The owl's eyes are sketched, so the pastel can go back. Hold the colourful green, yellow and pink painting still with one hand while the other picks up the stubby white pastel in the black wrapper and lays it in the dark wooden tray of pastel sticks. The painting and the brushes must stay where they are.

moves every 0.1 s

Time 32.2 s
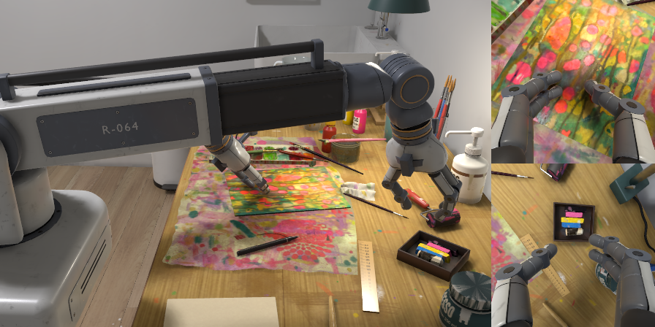C526 R580608436530594516578485440043t500469645i512529647m488529646e537553421 L512635501552580530550500414030t500524646i512477647m488477647e458582471

R484499520505507504500 L495481498m500499500
R481501525507509505500 L490473494m500501499
R477503530508511506500 L483468490m500502499
R473505534508513508500 L478468487
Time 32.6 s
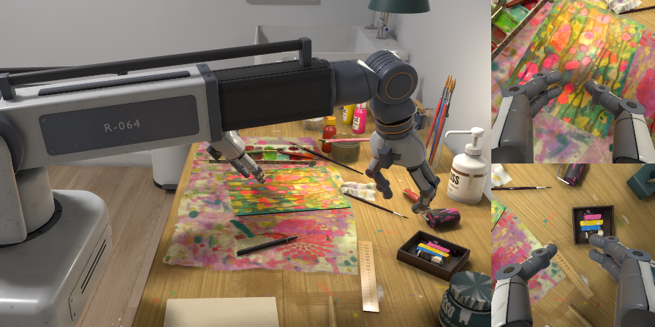C526 R573609446526594521571496430043t500469645i512529647m488529646e532553426 L508626499552580530550500414031t500524646i512477647m488476647e454574469

R470506536508514509500 L477473487
R468506537508514510500 L479479488
R466506536508515510500 L484487491
R465507535507515511500 L489491494
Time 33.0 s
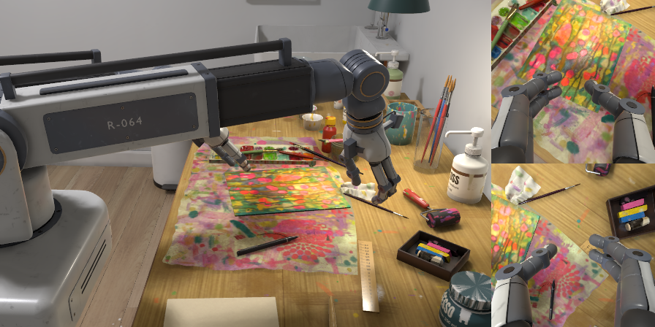C526 R560612460518595526556512418043t500469645i512529647m488529646e525556435 L500617495552580530550500414030t500524646i512477647m488477647e446567464

R465508533506515511500 L494495497
R465508532506514511500
R463509530505514512500 L499499499
R462511529505514512500
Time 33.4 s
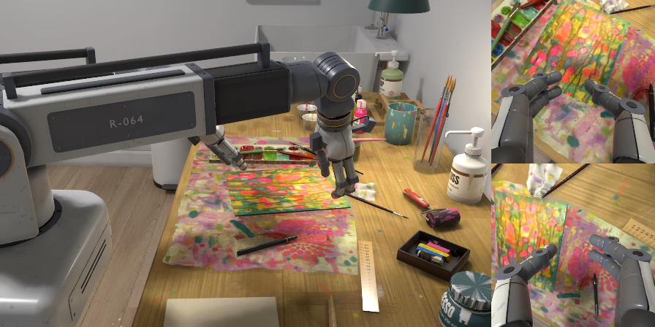C526 R546616473509595531535526410043t500469645i512529647m488529646e517559443 L499616494552580530550500414030t500524646i512477647m488477647e445566463

R463513527504514512500
R465514524503513511500
R470517519502511510500
R475519515501509508500
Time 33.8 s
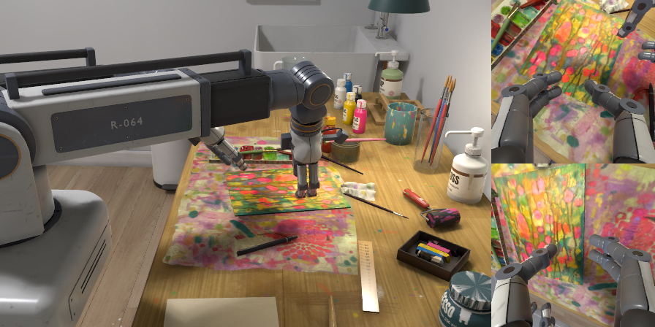C526 R532622483501594533514533407043t500469645i512529647m488529646e510564449 L499617494552580530550500414030t500524646i512477647m488477647e445566463

R483518509501506505500
R489516505501503503500
R495510501
hold
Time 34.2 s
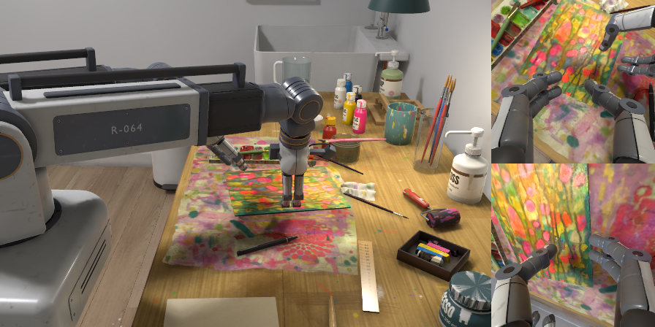C526 R527629486497594534506534406043t500469645i512529647m488529646e507570451 L499617494552580530550500414030t500524646i512477647m488477647e445566463

R499499499500500500500
hold
hold
R499503499
R499507498
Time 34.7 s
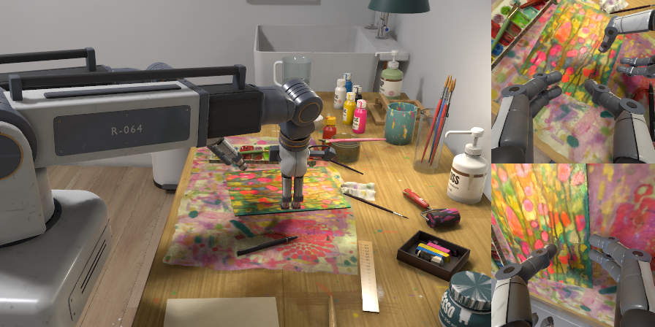C526 R527630485497594534506534406043t500469645i512529647m488529646e507570451 L499617494552580530550500414030t500524646i512477647m488477647e445566463

R499508499500500499500
R499505499
R499503500
hold
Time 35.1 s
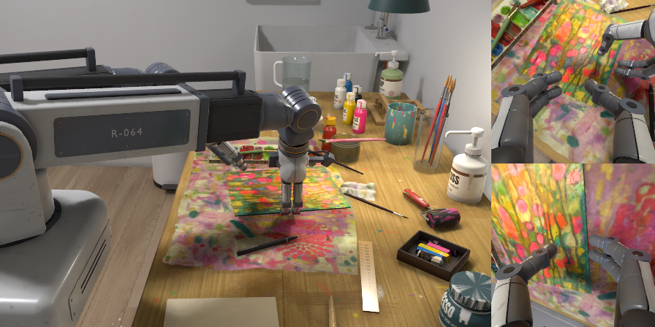C526 R527633485498594534506534406043t500469645i512529647m488529646e507573451 L499617494552580530550500414030t500524646i512477647m488477647e445566463

R499500501
R498499503
R497499504
R497499504
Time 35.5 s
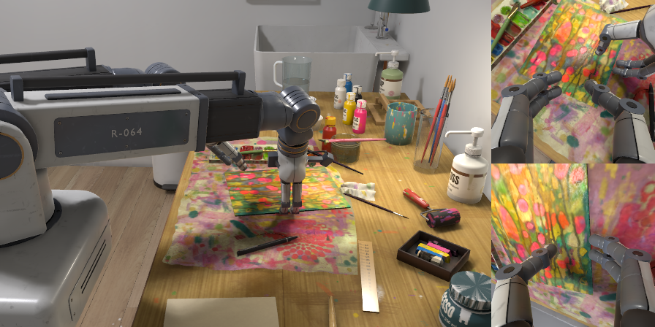C526 R526633486498594534506534406043t500469645i512529647m488529646e507573452 L499617494552580530550500414030t500524646i512477647m488477647e445566463

R496499503
R495498503
R494498504
R494498504
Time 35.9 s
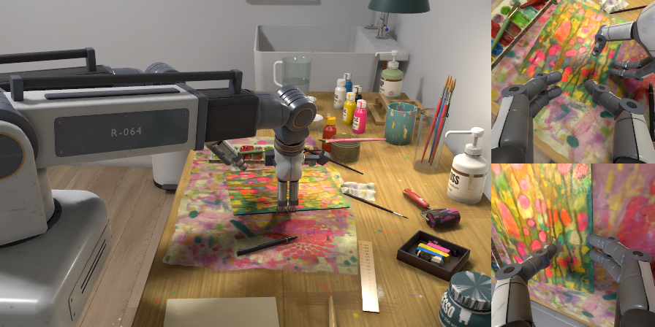C526 R525633488498594534506534406043t500469645i512529647m488531646e505573453 L499617494552580530550500414030t500524646i512477647m488477647e445566463

R495499504
R496499503
Rm500498500
hold
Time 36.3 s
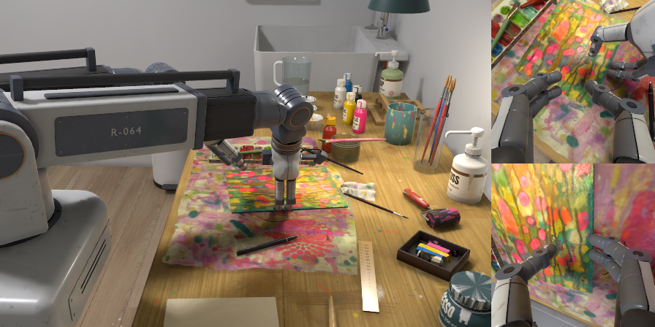C526 R523633489498594534506534406043t500469645i512530647m488530646e504573454 L499617494552580530550500414030t500524646i512477647m488477647e445566463

hold
hold
hold
R499498500
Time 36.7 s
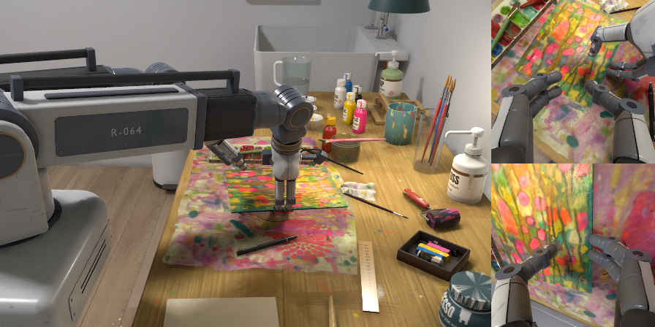C526 R523633489498594534506534406043t500469645i512530647m488529646e504573454 L499617494552580530550500414030t500524646i512477647m488477647e445566463

hold
R499498499m500501500
R499497497
R500493496
R500485495
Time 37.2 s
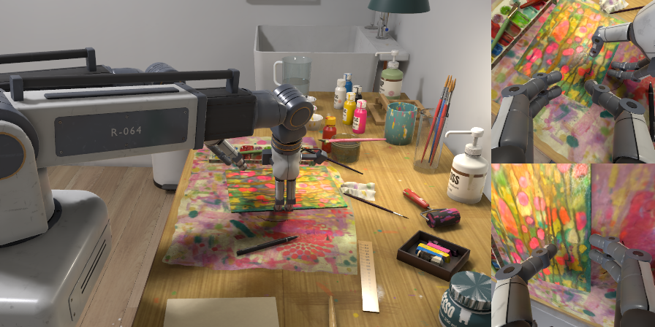C526 R523632488498594534506534406043t500469645i512530647m488530646e504573453 L499617494552580530550500414030t500524646i512477647m488477647e445566463

R499477494
R497468492
R495462490
R492460488
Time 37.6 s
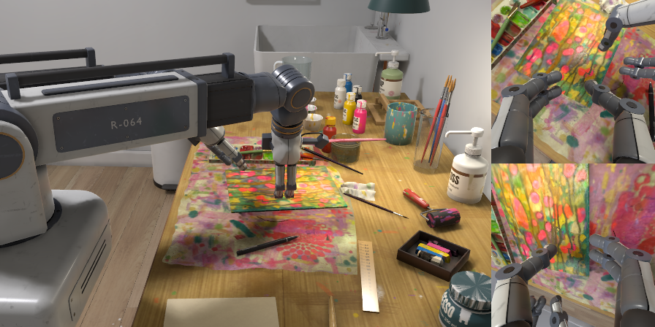C526 R523623486498594534506534406043t500469645i512530647m488530646e503564450 L499617494552580530550500414030t500524646i512477647m488477647e445566463

R491464488
R491472489
R493481491
R496490495
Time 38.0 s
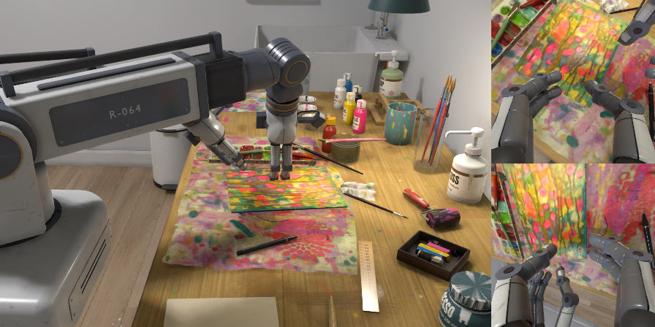C526 R520610481498594534507534406043t500469645i512530647m488530646e500555446 L499617494552580530550500414030t500524646i512477647m488477647e445566463

hold
R499498500
hold
hold
R498500499498500501500 L497498499
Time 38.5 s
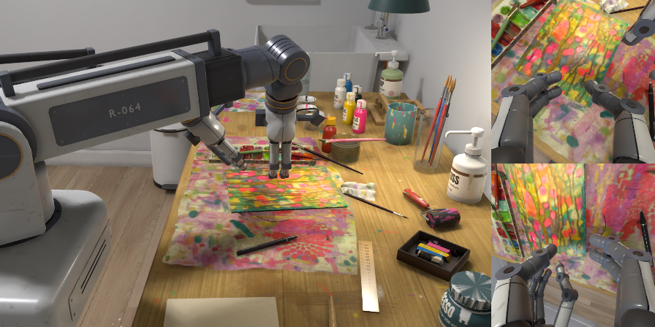C526 R520609481498594534506534406043t500469645i512530647m488530646e500554446 L499617494552580530550500414030t500524646i512477647m488477647e445566463

R497503497494500501500 L494497497
R496506495491501502500 L490495495
R496509494489501502500 L486494492
R496511493487501502500 L484493491
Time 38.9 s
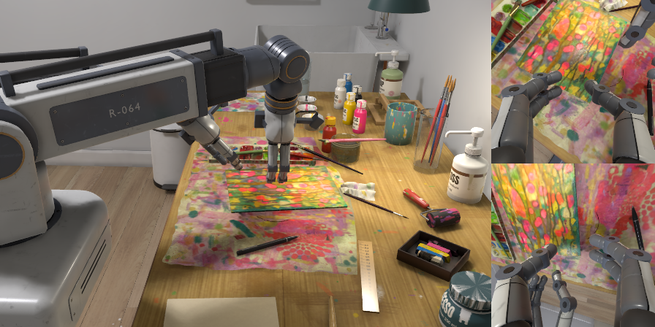C526 R519612479496597524505524403043t500469645i512530647m488530646e500555450 L496615492552580530550500414030t500524646i512477647m488477647e442565461

R496513492484502502500 L484494491
R496513490482503501500 L487495493
R497512490481503501500 L490496494
R497511490482503500500
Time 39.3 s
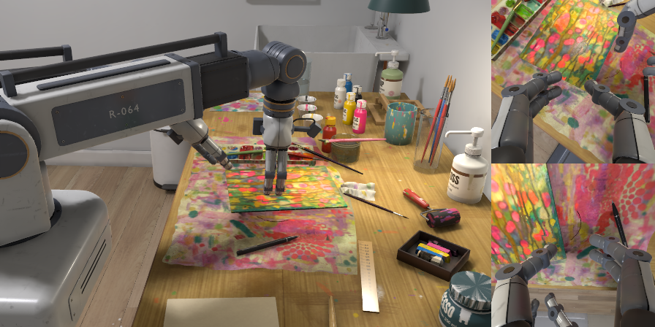C526 R518617475495600504502505400043t500469645i512530647m488530646e501558458 L491614490552580530550500414030t500524646i512477647m488477647e437564458

R498512491482503499500 L497498498
R498512492483503499500
R499511493484503498500
R498512494486503498500
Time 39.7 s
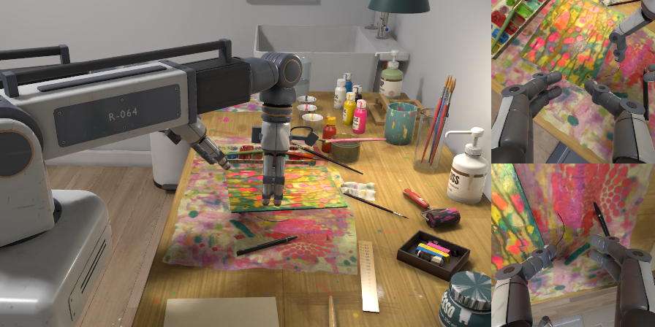C526 R517623471495597478497478403043t500469645i512530647m488530646e501563467 L490614489552580530550500414030t500524646i512477647m488477647e436564458

R498514494488503498500
R499515496492502498500
R499514497495501498500
R499509499
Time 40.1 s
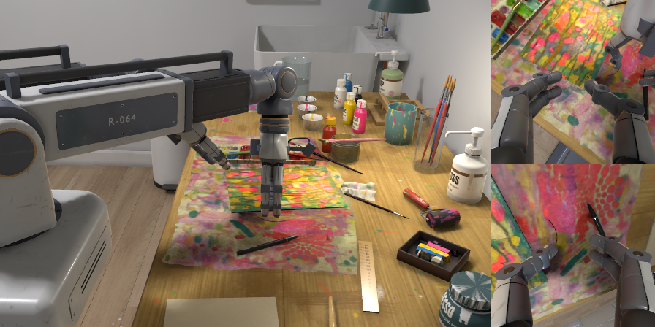C526 R517629469497594466493466406043t500469645i512530647m488530646e501570472 L490614489552580530550500414030t500524646i512477647m488477647e436564458

hold
R499499500
hold
hold
